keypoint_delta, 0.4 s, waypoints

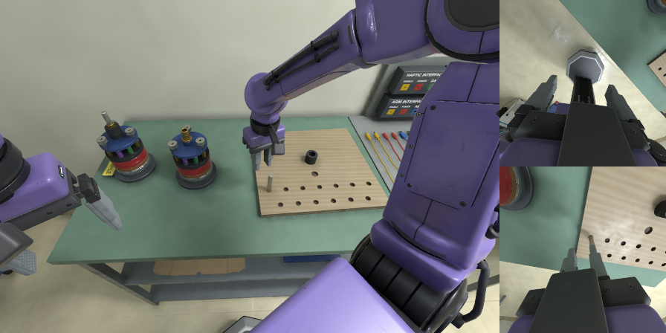R 33 449 411, -1 100 0, 90 1 45, 26. L -239 284 120, 0 100 0, 82 0 57, 94. Base. Head -34 49. Camera 590, 0 75 66, 100 0 0

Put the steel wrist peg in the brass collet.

R526521491503500498501499501 L500500500 B500500500
